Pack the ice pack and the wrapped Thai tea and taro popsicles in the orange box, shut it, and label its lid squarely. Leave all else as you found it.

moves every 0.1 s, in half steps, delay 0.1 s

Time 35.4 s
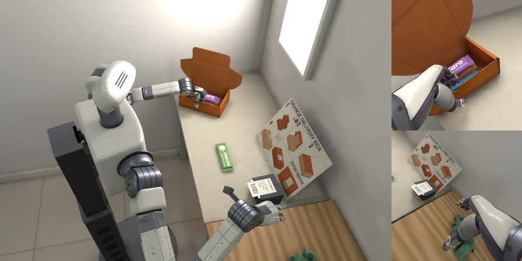C547 R552753387505600506585493552096t515488623i521606624m504606625r487607622l472604602e476750326 L503813597508600497452501412039t515482625i521428626m504427625r488427622l473422610e404772564

Lt500495500i500507500m500505500r500505500l500503500
Lt500495500i500507500m500505500r500505500l500504500
Lt500495500i500507500m500505500r500505500
Lt499495500i500507500m500505500r500505500l500504500
Lt499495500i500507500m499505500r500505500l500504500
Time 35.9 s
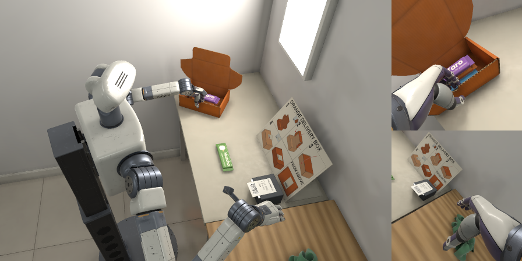C547 R552753387505600506585493552096t515488623i521606624m504606625r487607622l472604602e476750326 L503813597508600497452501412021t515474625i521440626m505436626r488436622l473428610e404772563

Lt500495500i500507500m499505500r500505500l500504500
Lt500495500i500508499m500506500r500505500l500505500
Lt500494500m500506500r500505500l500505500
Lt500494500m500506500r500505500l500505500
Lt500494500i500501500m500506500r500505500l500506500
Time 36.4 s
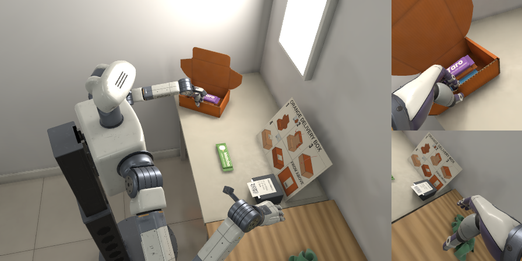C547 R552753387505600506585493552096t515488623i521606624m504606625r487607622l472604602e476750326 L502813597508600497452501412005t515467625i521448626m504444626r488443622l473434610e404772564

Lt500494500m500505500r500505500l500506500
Lt500494498i499504499m500501499r500508500l500513500
L502500496t502485494i499510496m500502498l500512500
L506500478500496500500t503477489i499515493m501504496
L513500458500494500500t503476489i499515493m501505497r501505498
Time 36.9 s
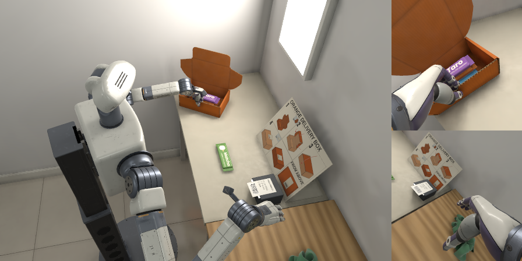C547 R552753387505600506585493552096t515488623i521606624m504606625r487607622l472604602e476750326 L503813596508600497454501411000t516462624i523449626m504449624r487451623l473450610e405772563

L518500440500492500500t502476490i497517493m501505498r501506497
L519498430499490499500m500504499
L520500427500490500500i495517492r501504498
L519500430500490500500e528518477
L521500429500490500500
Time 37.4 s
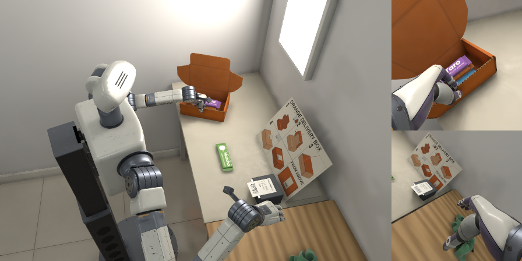C547 R552753387505600506585493552096t515488623i521606624m504606625r487607622l472604602e476750326 L507813580509600498461502408000t514462624i518449626m504450624r487453622l473451610e410778557

L521500429500490500500
L522500427500490500500
L521500429499490501500i501519491
L521500429499490501500
L521500431500490500500
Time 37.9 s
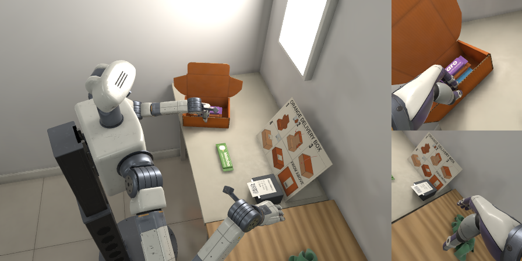C547 R552753387505600506585493552096t515488623i521606624m504606625r487607622l472604602e476750326 L512813562509600499470502405000t516461624i520448626m504450624r488454621l473451610e420784547

L518500440500492500500e534510471
L513500452500494500500t500477490i498519492r500501500
L508500473
hold
hold
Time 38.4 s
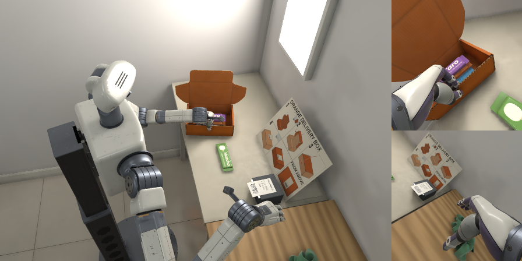C547 R552753386505600506585493552096t515488623i521606624m504606625r487607622l472604602e476750326 L516813550510600500476502403000t516461624i521448626m504450624r487454622l473451610e425786542

L500496500t500482493i499514494m500502499
L500492500t500494498i500505498m500501499r500501500
L500480500t500501500i500499500m500499500r500499500l500499500
L499466501t500503500i500497500m500497500r500496500l500496500
L491450508499502496500t500504500i500494501m500495500l499495500
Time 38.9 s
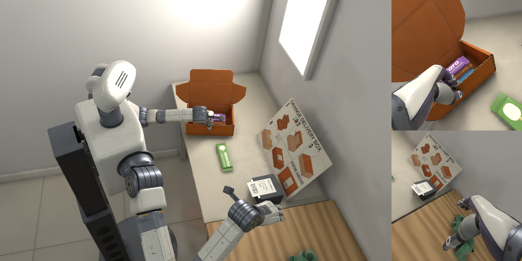C547 R552753387505600506585493552096t515488623i521606624m504606625r487607622l472604602e476750326 L515808550510599499475502403002t516465624i521446626m504448624r487452622l473449610e426785542

L478442520497506491500t499508499i499489499m500490500r500486500l499488500
L446460542499510487500t499504500i499492499m500491501r500486501
L420476555501510486500t499501500i500496499r500490500e389486548
L421466535500504494500l500496500e418482541
L438448506500496506500i500501500
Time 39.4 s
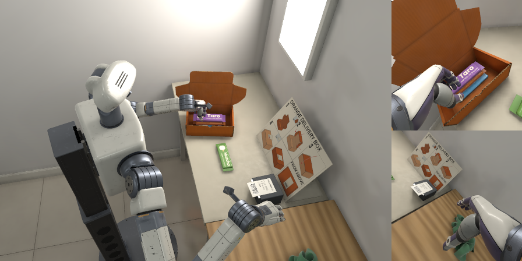C547 R551753387505600506585493552096t515488623i521606624m504606625r487607622l472604602e476750326 L501798559519598498470504405016t515469624i521437626m504438625r487438622l472437610e409782552

L461442482499490514500i500501500
L480448472499488517500e545482516
L494470481e535482517
L496490496500498506500
hold
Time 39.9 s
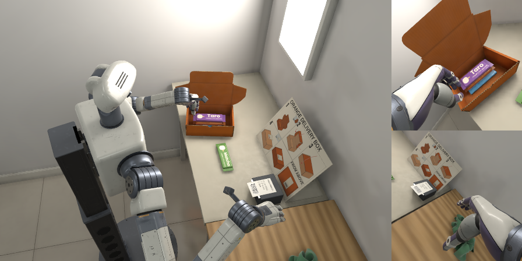C547 R552753386504600506585493552096t515488623i521606624m504606625r487607622l472604602e476750326 L495788555510600499476501403015t515468624i521438626m504438625r487438622l472436610e414779555

hold
hold
hold
L501500499
L501500499e503492509
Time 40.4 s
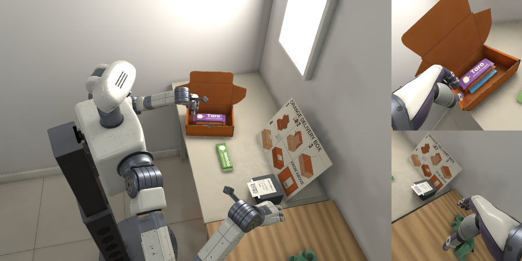C547 R552753387505600506585493552096t515488623i521606624m504606625r487607622l472604602e476750326 L495788555509600499476501403015t515468624i521438626m504438625r487438622l472436610e414779555

Le501492510
hold
hold
hold
B500500503
B500500514
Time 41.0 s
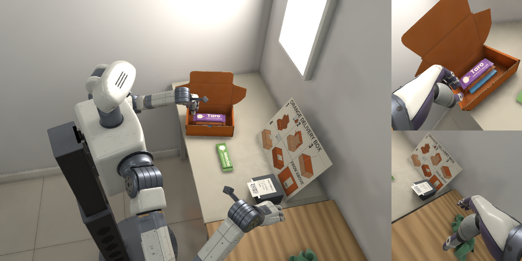C547 R552753387505600506585493553096t515488623i521606624m504606625r487607622l472604602e477750326 L495788555509600499476501403015t515468624i521438626m504438625r487438622l472436610e414778557

B500500530
B500500545
B500500556
B500500564
B500500570
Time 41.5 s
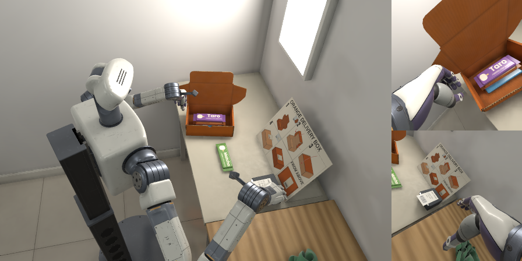C547 R560753416503600507572493569096t515488623i521606624m504606625r487607622l472604602e496750338 L471788569509600501496501400015t515468624i521438626m504438625r487438622l472436610e394778555

B500500571
B500500567
B500500559
B500499548
L501500499 B500499535
